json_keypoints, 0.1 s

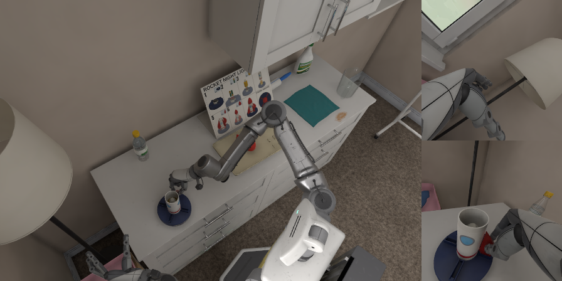R 594 60 91, -5 31 -95, 92 38 8, 0, tips 17 39 134, 18 59 136, 7 48 68, -11 47 60. L 545 406 320, 94 -35 5, -34 -94 -3, 104, tips 9 10 133, 25 -112 135, 7 -113 135, -11 -113 131. Base. Camera 139 393 1333, 35 -43 -83, -76 -65 2
{"right": {"points": [600.1, 22.3, 205.1, 585.1, 55.8, 90.4, 603.5, 63.5, 92.0], "thumb": [16.7, 39.1, 134.0], "index": [17.5, 58.8, 135.9], "middle": [6.8, 48.5, 67.6], "ring": [-10.9, 46.8, 60.1]}, "left": {"points": [432.6, 447.8, 313.5, 523.8, 348.3, 317.6, 566.4, 464.3, 321.5], "thumb": [8.8, 9.9, 133.1], "index": [24.9, -112.5, 134.8], "middle": [6.5, -112.5, 135.3], "ring": [-11.4, -113.2, 131.3]}, "base": [0.0, 0.0, 0.000]}

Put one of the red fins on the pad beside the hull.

{"right": {"points": [600.9, 21.9, 204.1, 586.0, 55.3, 89.4, 604.4, 63.0, 91.0], "thumb": [16.8, 38.8, 133.8], "index": [17.5, 58.8, 134.9], "middle": [6.8, 48.5, 67.5], "ring": [-10.9, 46.9, 60.2]}, "left": {"points": [432.9, 447.9, 313.4, 524.0, 348.3, 317.5, 566.6, 464.4, 321.5]}, "base": [0.0, 0.1, 0.000]}
